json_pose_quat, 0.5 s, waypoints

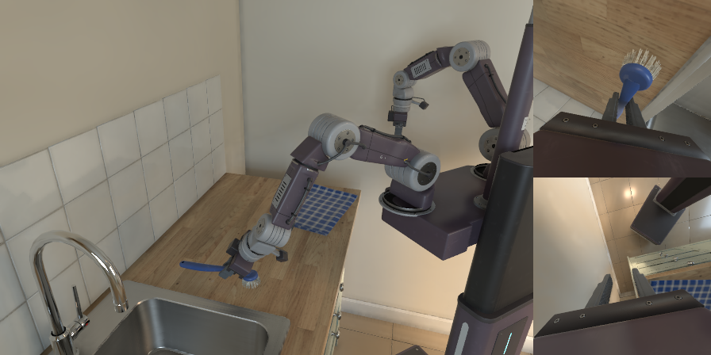R 454 -153 200, 0 -1 -100, -70 71 0, 44. L 218 668 57, 59 26 -76, -67 68 -29, 17. Camera -604 945 744, 81 -40 -43, -45 -89 -1
{"right": {"position": [0.454, -0.153, 0.200], "rotation": [0.002, 0.380, -0.925, 0.003], "gripper": 0.044}, "left": {"position": [0.218, 0.668, 0.057], "rotation": [0.344, -0.399, 0.850, -0.009], "gripper": 0.017}}

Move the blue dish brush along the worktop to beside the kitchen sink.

{"right": {"position": [0.454, -0.154, 0.200]}, "left": {"position": [0.129, 0.605, 0.051], "rotation": [0.339, -0.361, 0.868, -0.030], "gripper": 0.001}}
